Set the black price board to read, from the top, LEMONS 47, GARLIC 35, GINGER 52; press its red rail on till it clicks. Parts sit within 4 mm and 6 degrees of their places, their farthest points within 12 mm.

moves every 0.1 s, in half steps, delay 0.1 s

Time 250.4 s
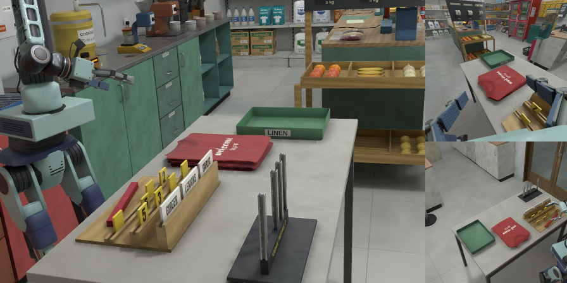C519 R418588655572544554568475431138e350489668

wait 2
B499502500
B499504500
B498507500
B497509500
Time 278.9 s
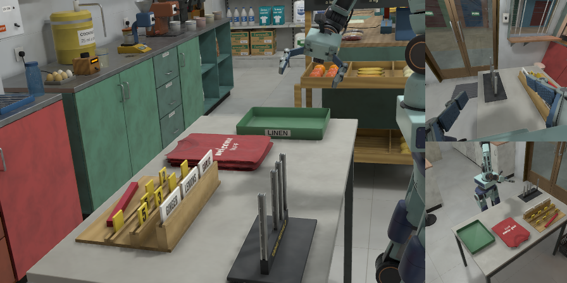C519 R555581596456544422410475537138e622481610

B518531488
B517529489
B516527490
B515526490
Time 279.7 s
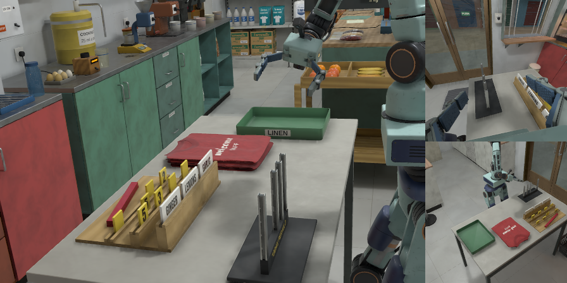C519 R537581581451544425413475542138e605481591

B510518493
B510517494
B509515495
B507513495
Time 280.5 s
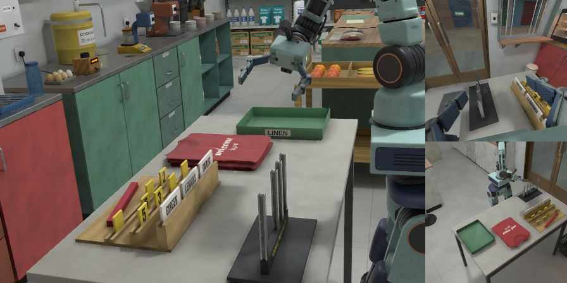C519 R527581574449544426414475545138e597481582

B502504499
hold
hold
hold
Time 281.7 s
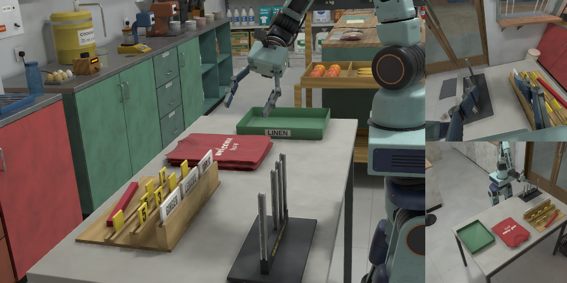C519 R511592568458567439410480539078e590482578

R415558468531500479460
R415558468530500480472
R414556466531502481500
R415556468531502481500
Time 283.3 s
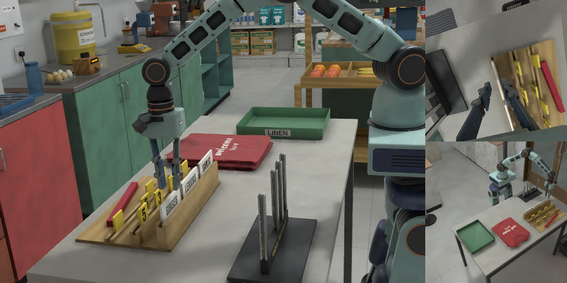C519 R462627551500600500405500532028e538514553

R499514503
R497528507500498500500
R496540508
R495542506500498500500
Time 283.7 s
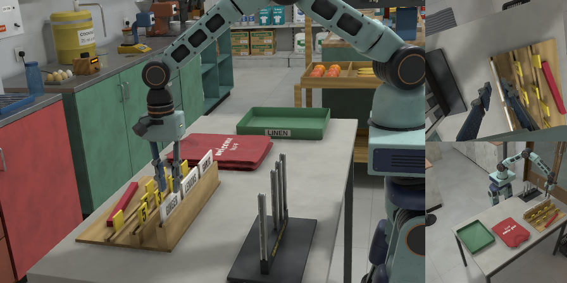C519 R462632551501600500405501531028e536517553

R498536504
R500528500
hold
R500504500500498500500
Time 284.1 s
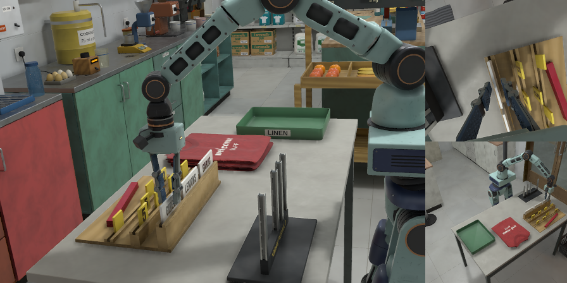C519 R461639552501600500405501531028e533520553

hold
R500500500500500500472
hold
hold
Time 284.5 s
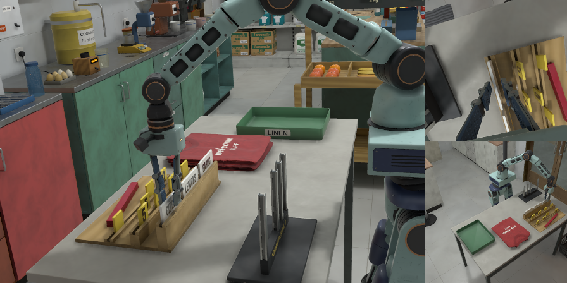C519 R461639552501600500405501530024e533520553

hold
hold
hold
hold
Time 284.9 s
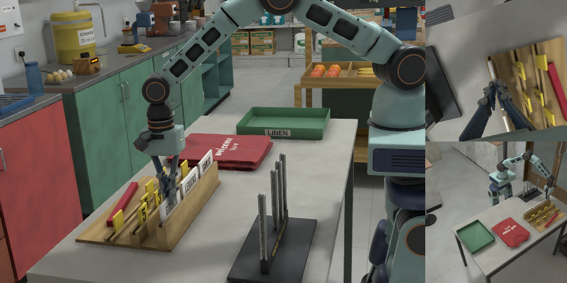C519 R461639552501600500405501530005e533520553

hold
hold
hold
R500486500
R500468500
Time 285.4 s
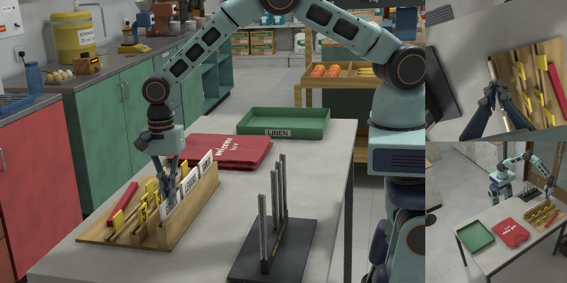C519 R461638552501600500405501530005e534519553

R505448497
R513436494
R531432481
R550438471
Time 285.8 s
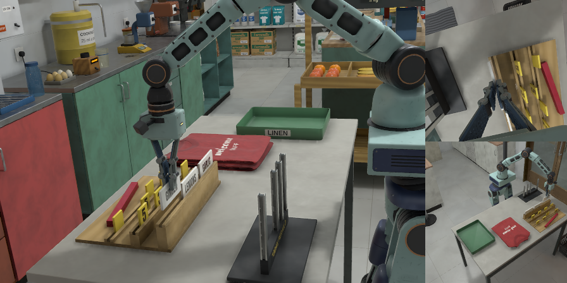C519 R465625550500600500405500530005e540511553

R567444460
R576450456502498499500
R580452453
R580452453
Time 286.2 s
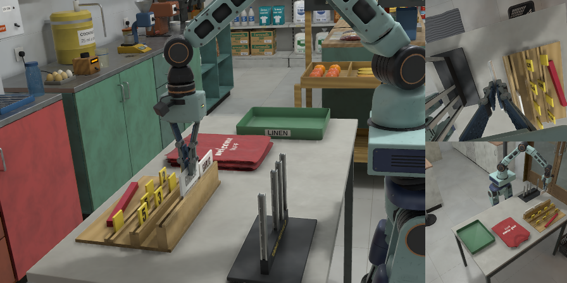C519 R480614541499600500405499530005e555498549

R578454454
R578454454
R578458454
R580462453
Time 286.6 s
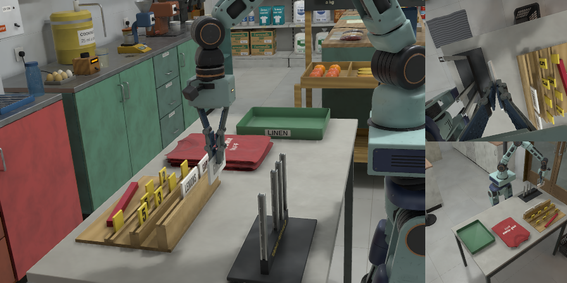C519 R497604531499600500405499530005e570488549

R581472452
R581482452
R575492457
R561498466
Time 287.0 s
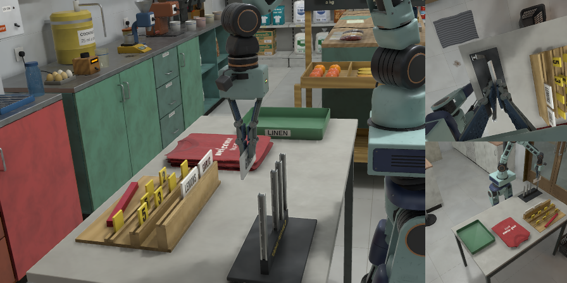C519 R514599520499600500405499530005e583483550

R544502475
R528502484
R513500491
R503500498
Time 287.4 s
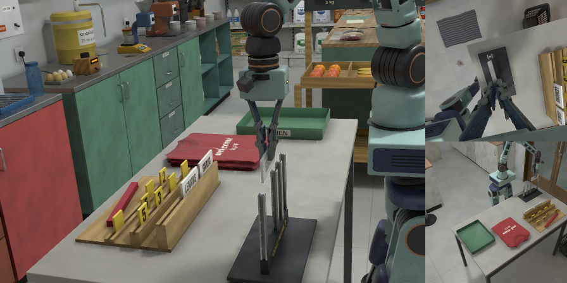C519 R521600516500600500405500530005e587482550

hold
hold
R498508497
R496516493
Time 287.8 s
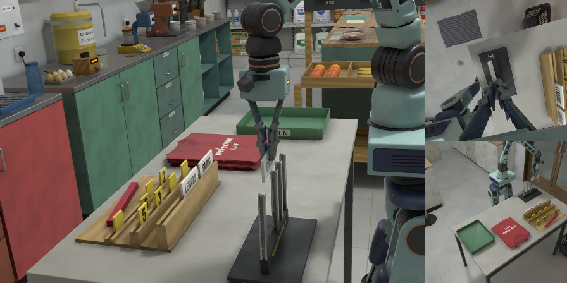C519 R521600516500600500405500530005e586482550

R494522492501500502500
R496522493
R501522497
R500526500
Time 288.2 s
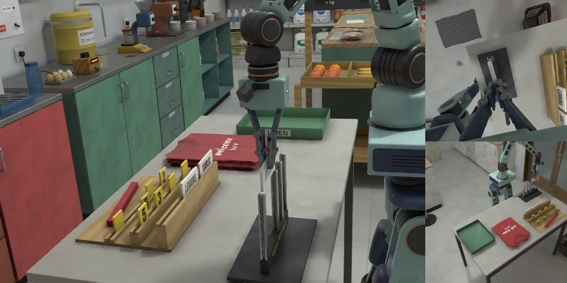C519 R520605515500600500405499530005e583484548

R500536500
R500546500
R500556500
R500564500
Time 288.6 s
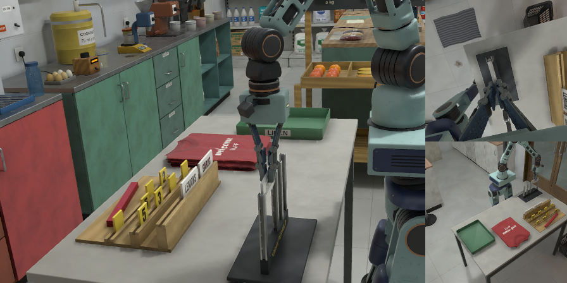C519 R520615515500600501405500530005e578486544

R500566500
R500566500
R501566502
R501566502
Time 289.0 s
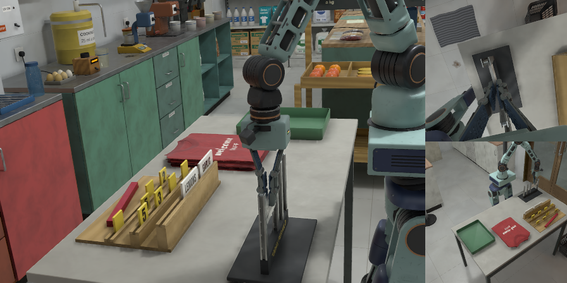C519 R520630515500600501405500530005e569491539

R498560501
R498554501
R500540500e473520492
R500526500
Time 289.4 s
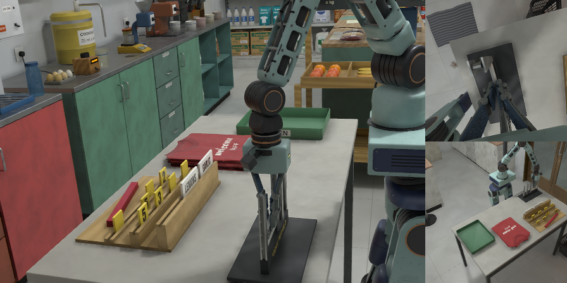C519 R520642515499600501405499530005e562497535

R500512500500502500500
hold
hold
hold
R500500500500500500522
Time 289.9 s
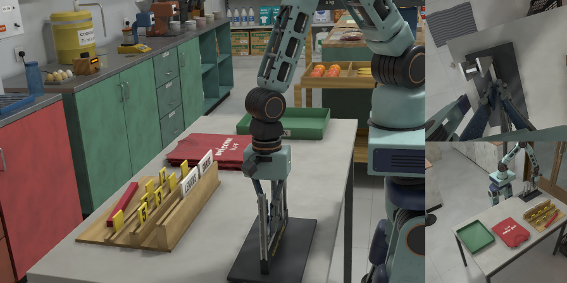C519 R520643515499600501405499530005e561498535

hold
hold
hold
hold
